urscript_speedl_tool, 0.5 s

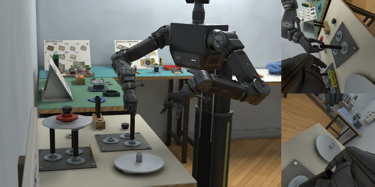R -25 497 1801, 0 100 -1, 21 -1 -98, 11, tips 17 23 105, 13 56 105, 5 38 58, -8 35 52, -18 34 47. L 132 448 1637, -46 82 -35, 60 0 -80, 61, tips 13 11 103, 13 -89 104, 5 -37 63, -8 -34 56, -18 -33 50. Base. Camera 649, 0 21 98, 100 -2 0

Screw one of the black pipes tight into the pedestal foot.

speedl(in_tool([0.000, 0.000, 0.000, 0.00, 0.00, 0.00]), a=5) # right
rq_move(249) # right
set_thumb([-0.031, 0.017, 0.001]) # right
set_index([0.029, -0.016, -0.001]) # right
set_middle([0.000, 0.000, 0.000]) # right
set_ring([0.000, 0.000, 0.000]) # right
set_little([0.000, 0.000, 0.000]) # right
speedl(in_tool([0.000, 0.000, 0.000, 0.00, 0.00, 0.00]), a=5) # left
rq_move(61) # left
set_thumb([0.000, 0.000, 0.000]) # left
set_index([0.000, 0.000, 0.000]) # left
set_middle([0.000, 0.000, 0.000]) # left
set_ring([0.000, 0.000, 0.000]) # left
set_little([0.000, 0.000, 0.000]) # left
set_base([0.000, 0.000, 0.000])
